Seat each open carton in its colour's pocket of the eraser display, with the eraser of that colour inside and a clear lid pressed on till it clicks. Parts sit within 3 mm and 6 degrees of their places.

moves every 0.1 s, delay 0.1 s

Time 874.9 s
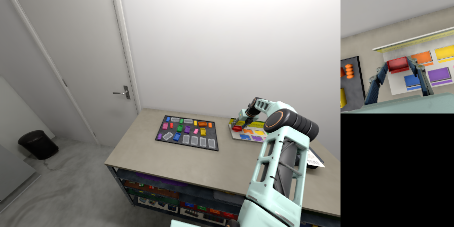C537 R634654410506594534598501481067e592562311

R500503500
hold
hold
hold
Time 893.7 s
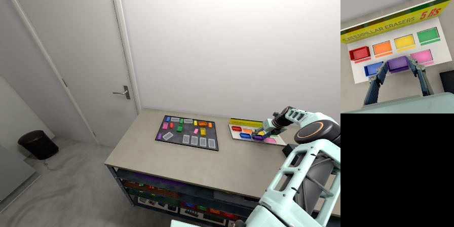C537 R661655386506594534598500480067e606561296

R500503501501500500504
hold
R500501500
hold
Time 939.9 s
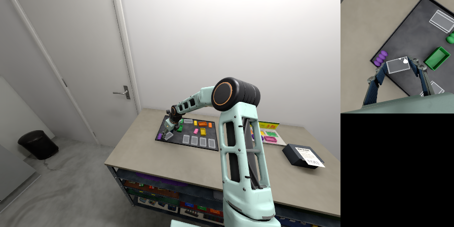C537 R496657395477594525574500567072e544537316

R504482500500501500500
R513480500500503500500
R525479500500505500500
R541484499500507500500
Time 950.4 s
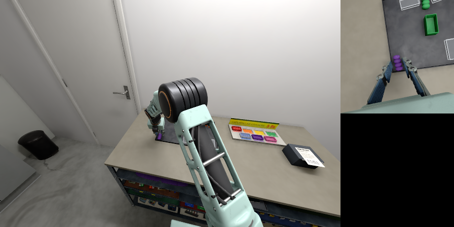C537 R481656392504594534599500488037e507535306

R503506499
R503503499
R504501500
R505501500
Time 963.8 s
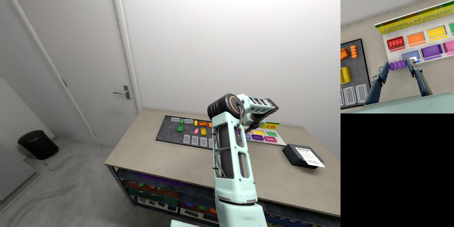C537 R635646389506594533598501481056e558561327

R560503497
R548505498
R534507499
R519508500
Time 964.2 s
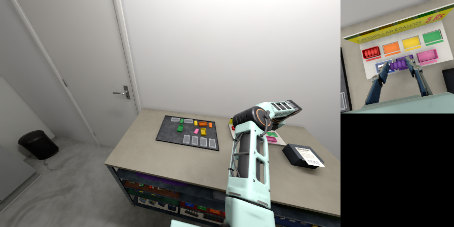C537 R658648388505594533598501481056e579571323

R508508500
R502506501
R500504501
hold
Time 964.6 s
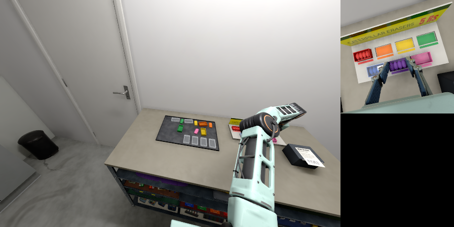C537 R662651388506594534598501481056e581573322

hold
hold
R500501499
R499502499
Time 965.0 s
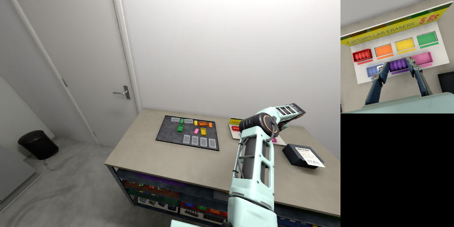C537 R662652388506594534598501481056e581573323

R499502500
hold
R500501500
R500501500500500500510
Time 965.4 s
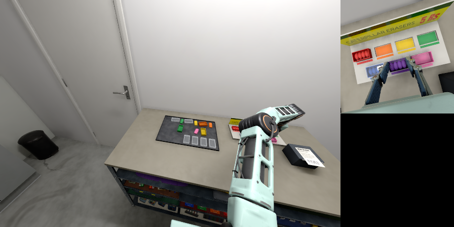C537 R661652388506594534598501481056e581573323

R500501500500500500505
hold
hold
R500499500
R500497500
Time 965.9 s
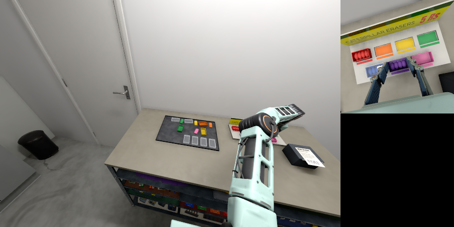C537 R661653388506594534598501481061e581573323

R499495500
R497492501
R492489502500500500476
R481489506501501500500
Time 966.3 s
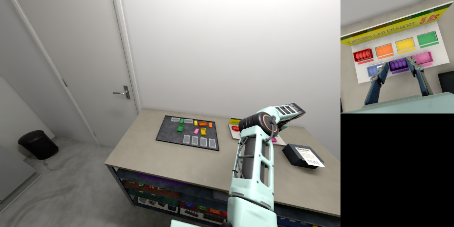C537 R661650388506594534598501481061e579571323

R468491510502501500500
R453494515502501500500
R443497518502502499500
R437499520503502499500
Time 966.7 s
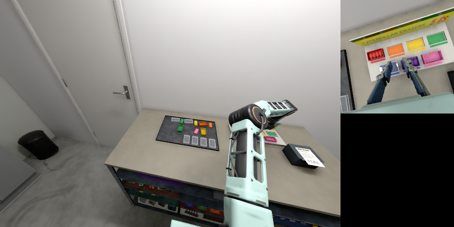C537 R645647393507593537598501479037e561562327

R435500520503501499500
R436500520503501500500e446489501
R434500521503502500500
R434500521503502499500
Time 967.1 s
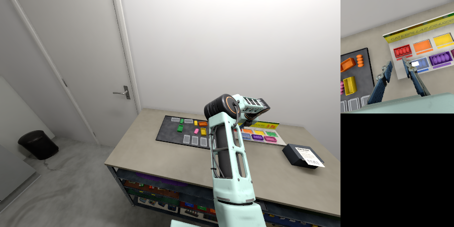C537 R617646402509590542597501477037e536557328

R436500520503502499500
R435500520503501500500
R436500520503501500500
R434500521503502499500
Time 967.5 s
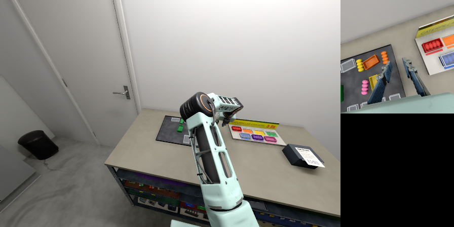C537 R589646411512588546597500474037e517554323

R434500521503502499500
R434500521503501499500e459511488
R436500520503501499500
R436501520503502499500
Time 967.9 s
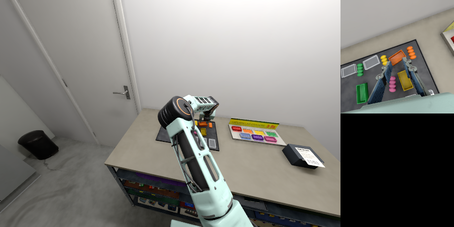C537 R561646420515586549596500472037e498558318

R437502520503502499500
R440504519504501500500
R448507517503501500500
R459509513502501500500
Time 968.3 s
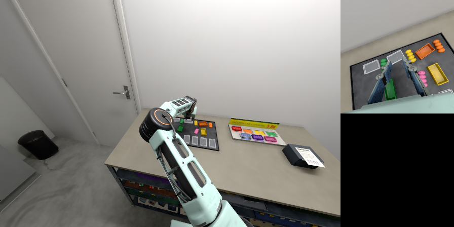C537 R534647428517583553595500469037e486567314

R472510509502501499500
R486509505
R495506502
hold
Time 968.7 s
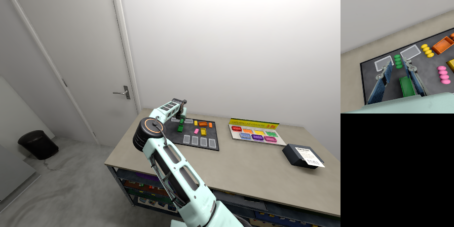C537 R524651431519582554595499468037e483572313

hold
hold
R501508499500499501497
R502515499
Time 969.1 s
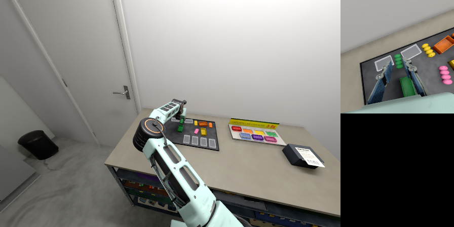C537 R524652431518582555595500468037e483572313

R502517499
R501514500
R501510500
R501506500500499500488
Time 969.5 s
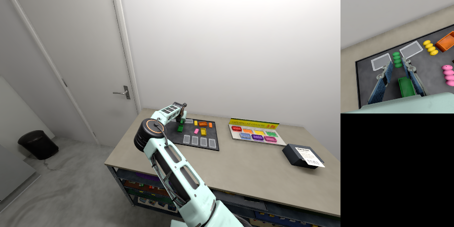C537 R525658431517582554595500469034e483575314

R500502500
hold
hold
hold
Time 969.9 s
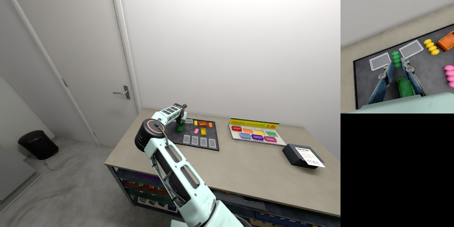C537 R525659431517582555595501470026e484575314

R500497500
R500494500
R500490499
R502487496
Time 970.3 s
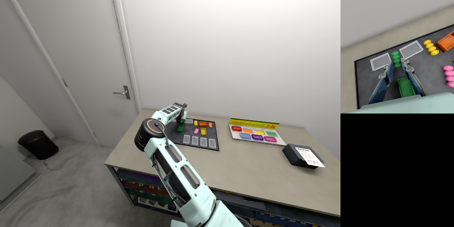C537 R525657431517582555595501470026e484573314

R506485485500497500500
R511486472500494500500
R517491458500491500500
R521498448499489500500e510453482
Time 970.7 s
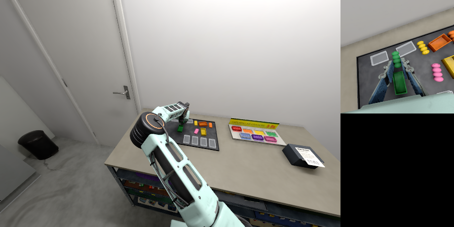C537 R529652420512581557598501478026e484559308

R519505451499490500500
R514511463499492499500
R509514478
R505513490499498500500
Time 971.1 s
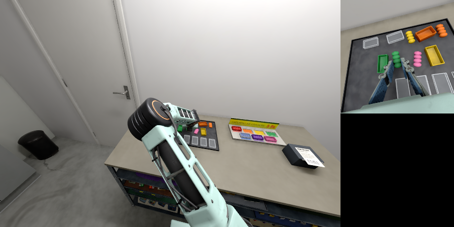C537 R536655403506582558599500489026e488549305

R502510497
R500507499
R499506500
R500505500
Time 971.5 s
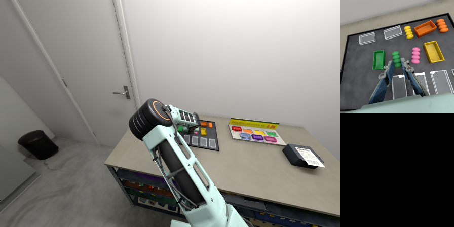C537 R536659403505582557599501490026e488550306

R500503501
R500501500
hold
hold
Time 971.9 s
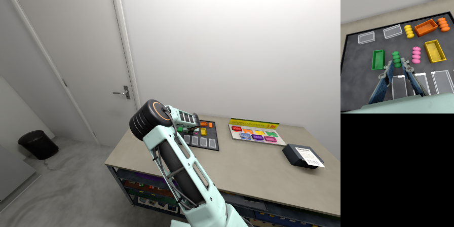C537 R536659403505582557599501490026e488551306

R500500500500500500511
hold
hold
hold
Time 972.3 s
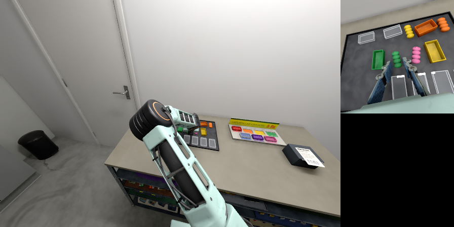C537 R536659403505582557599501490037e488551306

R500498500502500500500
R500493499504500499500
R500487498506500499500
R500480498506500499500e492495488
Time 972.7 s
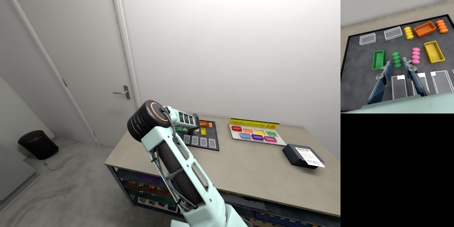C537 R536656402506579561599501490037e486550304

R498478502505500500500e494493489
R495481507503500500500
R496487508e509485497
R498494504501500500500e522477500
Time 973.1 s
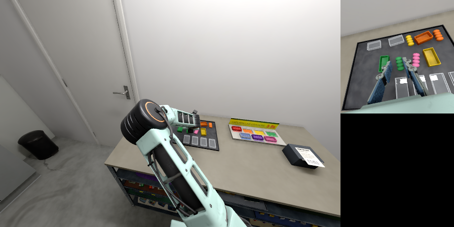C537 R534649404506576565599501490037e486546301

Re531473502
Re532475502
Re532478502
Re530482502
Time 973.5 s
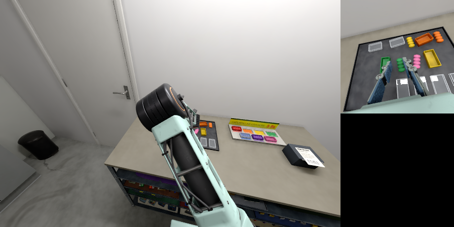C537 R535648404506575566599501490037e499536302

R499499500e527485502
Re525488502
Re523490502
Re520493502
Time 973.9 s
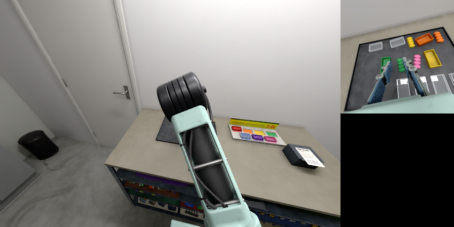C537 R534648404506575566599501490037e509530302

R498500504499500500540e519495503
R490500518498500500540e524500510
R481499534496501500539
R475499546494502500500
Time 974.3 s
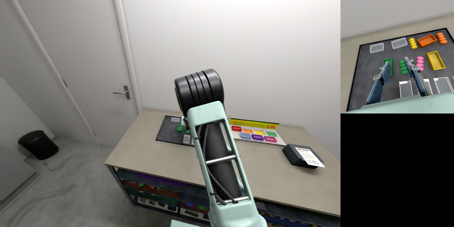C537 R530648412507577563599500489061e519531307

R473499550493502501500e534526532
R472501550492501502500e526537535
R472504546491501502500
R476505541491501502500
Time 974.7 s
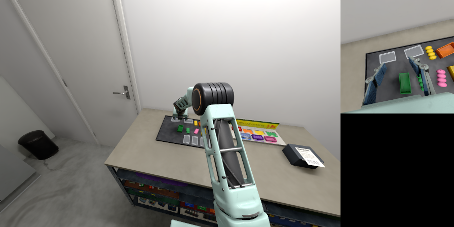C537 R519649433508585553599500486078e530545321

R481507533491500502500
R487507523493500502500
R493505513497500501500
R497502505
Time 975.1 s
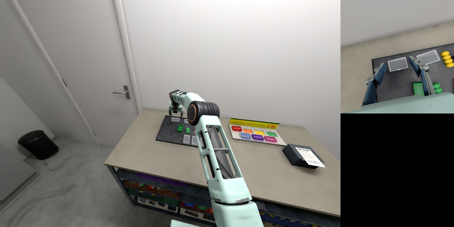C537 R513652443506590543599500485078e530565330

R500501501
hold
hold
hold
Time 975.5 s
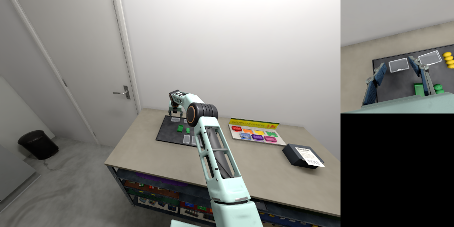C537 R513652443506590543599500485078e529565331

R500507501500501500500
R499514501
R499516501500501500500
R499513501
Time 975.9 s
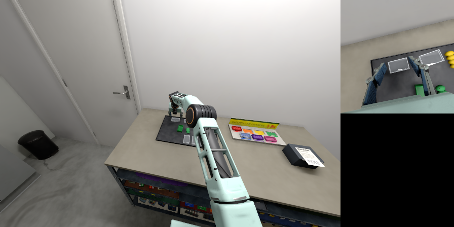C537 R513656443507590543599500484078e529568331

R500509500
R500505500500500500492
hold
R500501500
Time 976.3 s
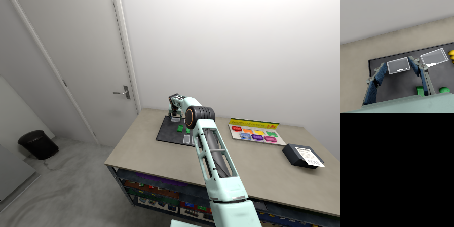C537 R513659444507590543599500484072e528569332

hold
R500500500
R500496500
R500492500
R501485499
R503481498
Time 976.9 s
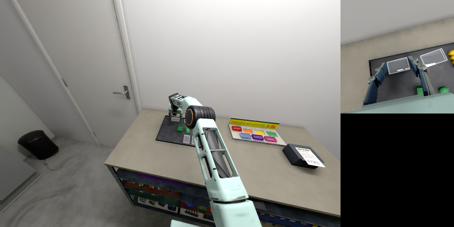C537 R513657443507590543599500484072e529567331

R512479495
R523479492
R539483486
R550489481
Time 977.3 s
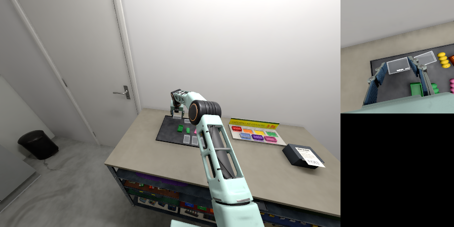C537 R520648441507590544599500484072e535556328

R559495478
R563499476
R564500476500501500500e539479483
R565500476e540484483
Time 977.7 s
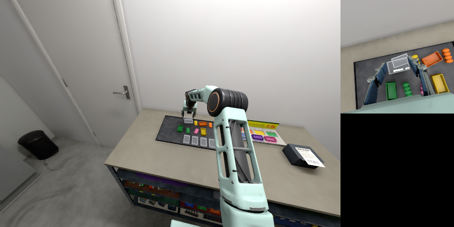C537 R546646431507590544599501484072e551544320

R563500477
R564501476
R565500476499501500500
R565500476
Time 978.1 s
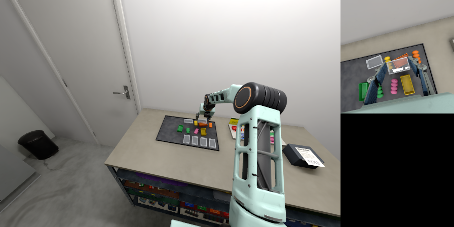C537 R573646421507590544599501483072e567540312

R564500476
R563501476
R565500476
R565500476
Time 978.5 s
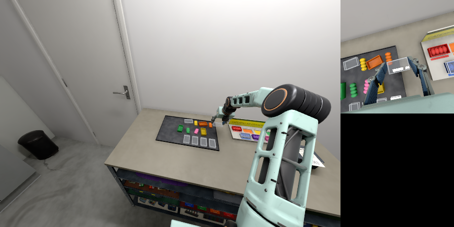C537 R601646410507590543598501482072e583540303

R563500477499501500500e535510479
R564501476
R565501476
R563500476
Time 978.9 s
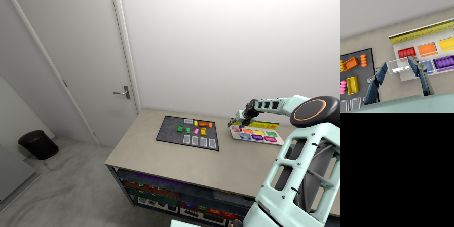C537 R629647400507590542598501482072e598546295

R560501477501501499500
R556503479
R546505484
R533507488
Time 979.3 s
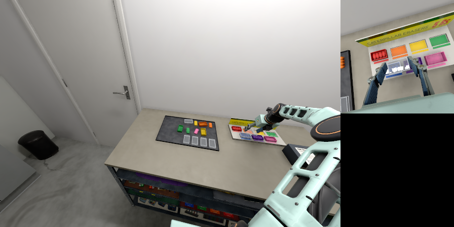C537 R654647390508590543598501481072e607554289

R518507493
R508507497
R503505500
R501504500
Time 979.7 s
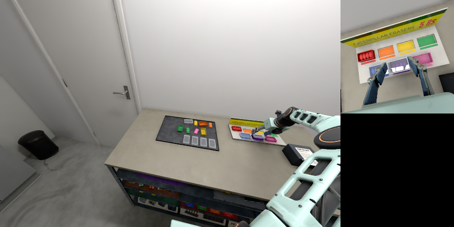C537 R661650388508590543598501481072e610558288

hold
hold
hold
R500502501
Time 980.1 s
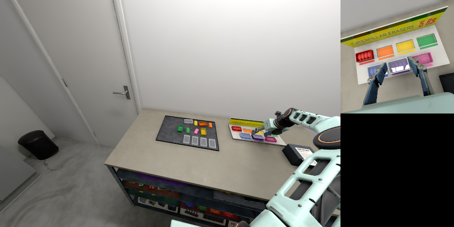C537 R661651388508590543598500481072e610558288

R501504501
R501504501
R500503500
R499502500
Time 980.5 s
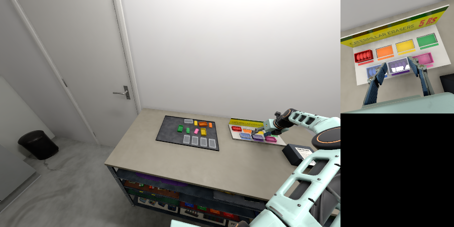C537 R661652388508590543598500481072e610559289

hold
R500500500500500501500
hold
hold
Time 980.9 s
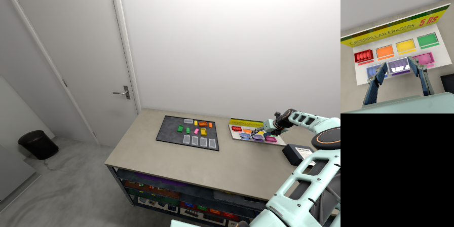C537 R661653388507590543598501481072e610560289

hold
R500500500500500500504
hold
hold
hold
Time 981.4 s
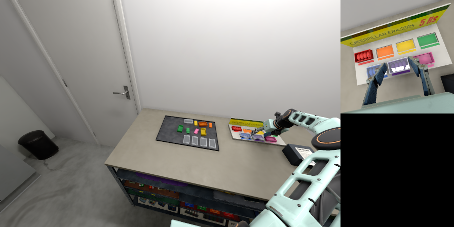C537 R661653388507590543598501481076e610560289

R501498500
R501495501
R501494501
R500497501
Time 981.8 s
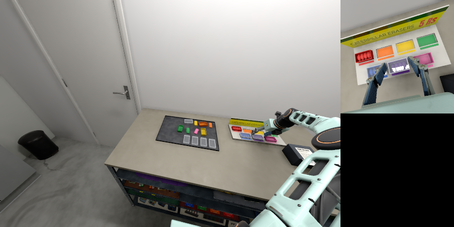C537 R662651388507590543598501481076e610559289

hold
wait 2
R500500500500500500466
hold
hold
